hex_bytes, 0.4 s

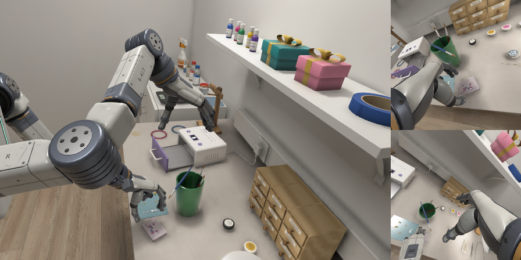R 5 330 606, 0 100 0, 96 0 28, 96, tips 15 -12 123, 21 106 124, 4 106 125, -13 107 122, -28 104 102. L -78 619 577, 16 98 -15, -77 2 -64, 62, tips 15 -8 124, 24 -85 125, 6 -86 125, -10 -40 66, -21 -39 60. Camera 689, 5 49 87, 100 -10 0

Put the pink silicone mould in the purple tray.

7FF8008008008008000008008008008008008008008008008008008008008008008278298407E18007F6599800800800800800800800800800800800800800800800
